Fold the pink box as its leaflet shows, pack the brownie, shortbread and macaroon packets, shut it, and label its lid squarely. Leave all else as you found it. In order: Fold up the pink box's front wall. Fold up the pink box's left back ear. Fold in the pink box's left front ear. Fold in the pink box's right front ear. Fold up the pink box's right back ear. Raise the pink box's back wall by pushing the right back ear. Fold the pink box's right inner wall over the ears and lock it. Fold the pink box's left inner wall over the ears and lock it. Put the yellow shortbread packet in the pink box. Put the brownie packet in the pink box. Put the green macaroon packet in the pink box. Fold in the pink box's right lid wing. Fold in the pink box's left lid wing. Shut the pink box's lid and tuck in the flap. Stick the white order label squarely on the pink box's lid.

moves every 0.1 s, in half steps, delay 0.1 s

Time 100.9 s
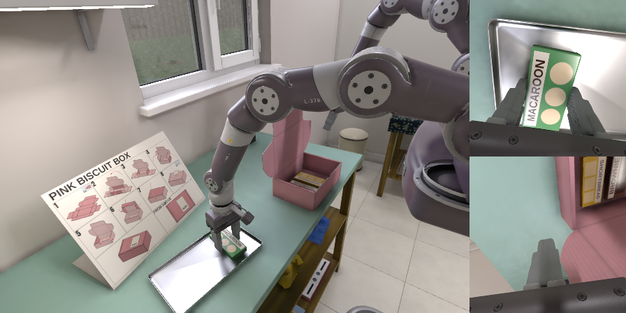C528 R585607493467594501437479425000e619494458 L480646385500600500422500437055e515532366

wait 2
L507452505
L519408513
L545394529
L575412541
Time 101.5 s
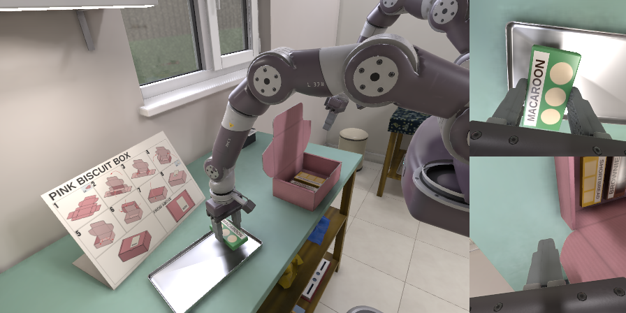C528 R585607493467594501437479425000e619494458 L483635386499600500422500437055e517523366

L600438552
L612458561
L619470566
L618474572499498497500
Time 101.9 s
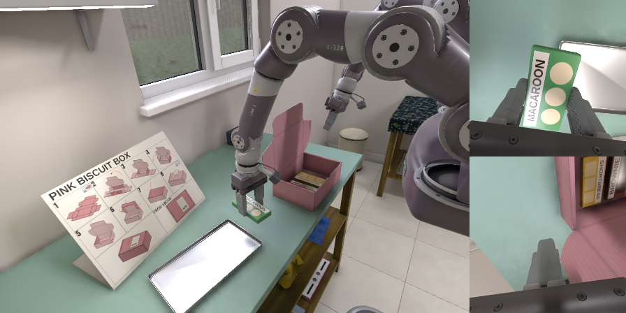C528 R586607493467594501437479425000e619494458 L503624398499600500422499437056e528507373

L612480578501496498500
L606484587501494498500
L599490595501490498500
L594494603501488498500
